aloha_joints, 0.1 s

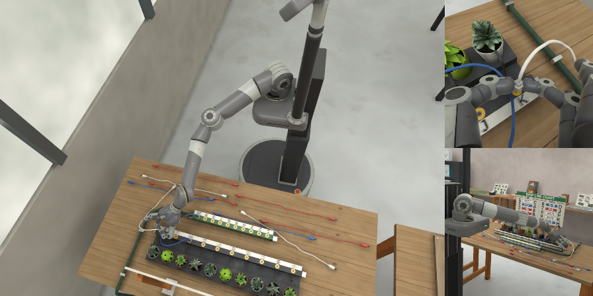R joints -35 102 77 51 56 -44 -16, 533 782 74, 46 59 -66, 79 -61 0, 7, tips 0 -17 157, 30 95 176, 0 13 159, -30 95 177. Torso joints 905. Base. Camera -3 1033 1547, 19 -47 -86, -97 -23 -9
[-0.607, 1.788, 1.343, 0.883, 0.969, -0.770, -0.285, 0.05, 0.000, -0.017, 0.157, 0.030, 0.095, 0.176, 0.000, 0.013, 0.159, -0.030, 0.095, 0.177, 0.905, 0.000, 0.000, 0.000]

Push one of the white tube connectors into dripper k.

[-0.609, 1.788, 1.344, 0.879, 0.971, -0.769, -0.287, 0.00, 0.000, -0.004, 0.148, 0.030, 0.095, 0.176, 0.000, -0.011, 0.144, -0.030, 0.096, 0.176, 0.905, 0.000, 0.000, 0.000]
